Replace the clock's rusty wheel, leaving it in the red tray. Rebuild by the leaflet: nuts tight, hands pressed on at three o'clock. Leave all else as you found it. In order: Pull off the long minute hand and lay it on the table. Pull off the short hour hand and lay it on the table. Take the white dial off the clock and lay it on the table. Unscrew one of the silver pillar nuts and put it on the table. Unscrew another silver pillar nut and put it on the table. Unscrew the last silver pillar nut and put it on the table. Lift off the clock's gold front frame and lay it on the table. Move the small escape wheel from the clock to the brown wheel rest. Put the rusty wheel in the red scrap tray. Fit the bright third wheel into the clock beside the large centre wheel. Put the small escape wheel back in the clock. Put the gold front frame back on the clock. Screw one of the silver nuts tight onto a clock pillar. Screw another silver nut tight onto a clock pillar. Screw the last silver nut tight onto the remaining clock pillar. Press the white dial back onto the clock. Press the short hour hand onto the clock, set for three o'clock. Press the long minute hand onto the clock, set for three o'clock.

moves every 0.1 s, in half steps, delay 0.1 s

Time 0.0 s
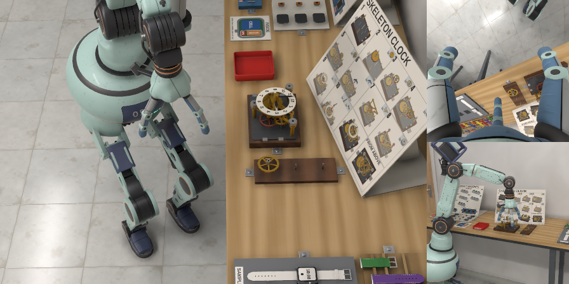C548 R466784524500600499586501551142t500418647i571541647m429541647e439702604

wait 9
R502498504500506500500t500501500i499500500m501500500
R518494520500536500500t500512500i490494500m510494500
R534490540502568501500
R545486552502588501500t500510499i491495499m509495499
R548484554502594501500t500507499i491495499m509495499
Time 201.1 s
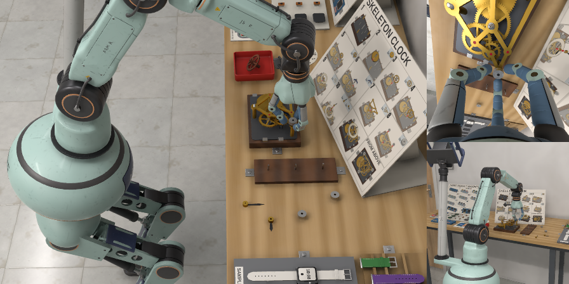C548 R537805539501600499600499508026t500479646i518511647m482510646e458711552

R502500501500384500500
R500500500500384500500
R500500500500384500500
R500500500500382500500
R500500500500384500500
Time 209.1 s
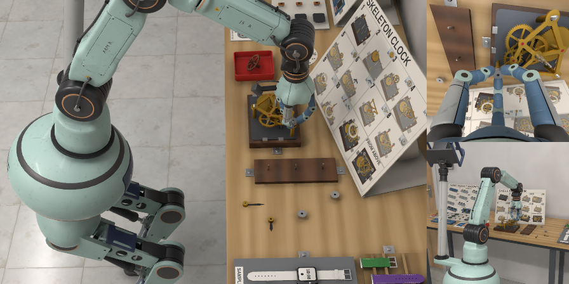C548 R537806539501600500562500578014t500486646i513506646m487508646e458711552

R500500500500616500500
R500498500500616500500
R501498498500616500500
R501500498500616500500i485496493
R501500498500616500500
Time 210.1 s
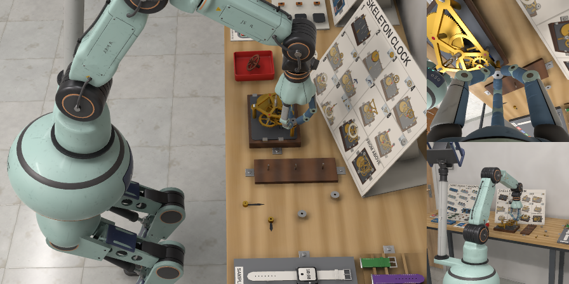C548 R537806539500600500524500403014t500485646i513507646m487507646e458711552

R498500499500618500500
R498498499500618500500t500508497i489497495m510492495
R498498499500616500500t500503499i496499499m503497499
R498500499500610500500t500499500i501501500m499501500
R500500500500568500500t500497500i503502500m498502500
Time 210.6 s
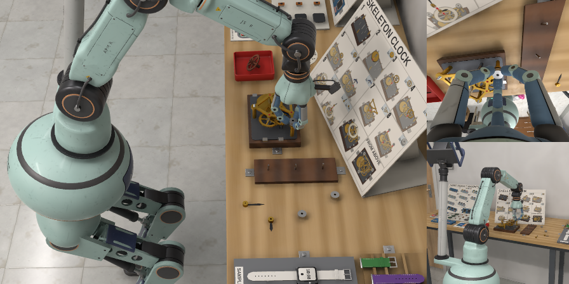C548 R537806539501600500423501436015t500485647i513507647m486508647e458711552

R500500500500514500500t500496499i504503499m496502499
R499500502500454500500i503502500
R500500500500406500500t500497500m498501500
R500500500500386500500
R500500500500384500500i501501500
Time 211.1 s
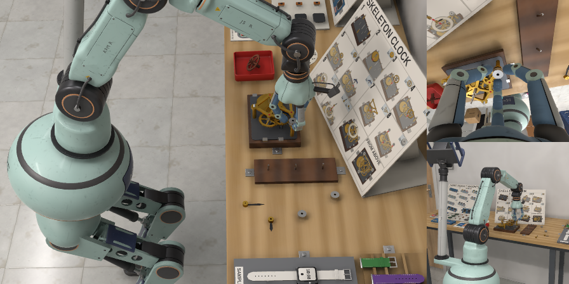C548 R537806539501600500445500417024t500480646i517509646m482510646e458711552

R500500500500384500500
R500500500500384500500
R500500500500384500500
R500500500500382500500
R500500500500384500500
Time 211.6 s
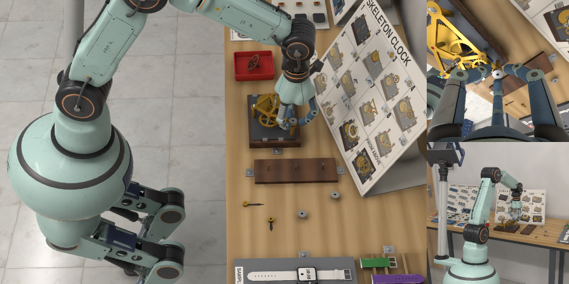C548 R537806539501600499551499414025t500479647i518510646m482510646e458711552

R500500500500382500500
R500500500500384500500
R500500500500382500500
R500500500500384500500
R500500500500382500500
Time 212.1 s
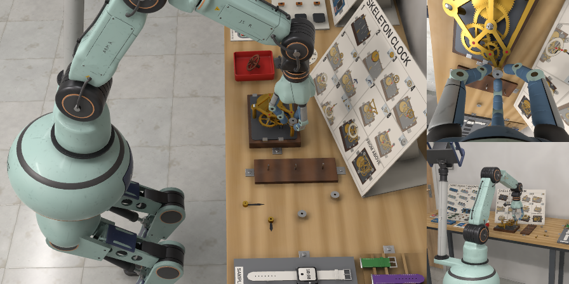C548 R537805539501600499600499508025t500479647i518510646m482510646e457711552

R500500500499384502500
R500500500499384502500
R500500500500384500500
R500500500500384500500
R500500500500382500500
